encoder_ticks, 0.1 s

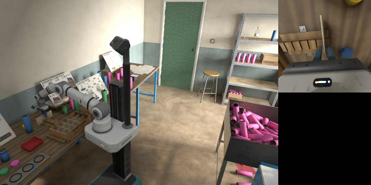R joints 81 69 52 0 59 -93, 174 -716 65, 0 0 -100, 21 -98 0, 18. Torso joints 590. Base. Camera 837 917 1057, -73 -53 -43, -59 81 1
2969,2836,2636,2046,2717,990,18,590,0,0,2048

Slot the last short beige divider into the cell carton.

2969,2838,2635,2046,2717,990,0,590,0,0,2048
